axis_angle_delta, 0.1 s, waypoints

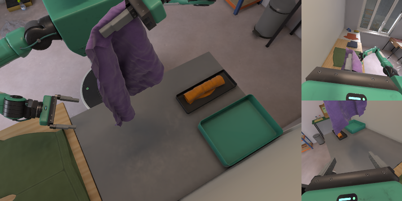R 474 -251 997, 39 81 -44, 90 -44 -1, 106. L 570 -47 1443, 1 -94 -34, -100 -1 0, 2. Base. Camera 899 -113 1767, -38 19 -91, 49 87 -2

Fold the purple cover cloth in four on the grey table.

right position: 0.0 0.0 0.0
left position: 0.0 0.0 0.0; rotation: -0.09 -0.02 -1.00 0.1; gripper: 0.0
base: 0.0 -0.1 0.0
